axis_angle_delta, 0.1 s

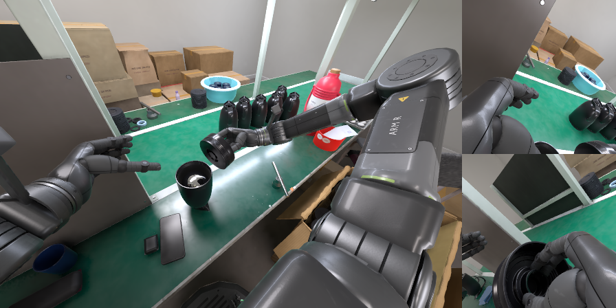R 400 -261 283, -18 97 -18, 98 18 0, 29, tips 16 25 124, 23 68 126, 5 70 125, -10 43 56, -22 42 51. L 411 -64 367, 18 -90 -40, -98 -20 1, 96, tips 15 12 123, 21 -106 124, 4 -106 125, -13 -107 122, -28 -104 102. Camera 110 -56 601, 55 -49 -68, -62 -78 6

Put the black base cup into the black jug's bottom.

right position: 0.9 1.9 0.6; rotation: 0.98 0.19 -0.05 10.0; gripper: 1.5; thumb: 0.4 3.8 -1.6; index: -0.2 -2.0 -0.6; middle: 0.0 -1.9 -0.8; ring: 0.0 0.0 0.0; little: 0.0 0.0 0.0
left position: -0.1 -4.5 -2.5; rotation: -0.98 -0.18 -0.11 4.6; thumb: 0.0 0.0 0.0
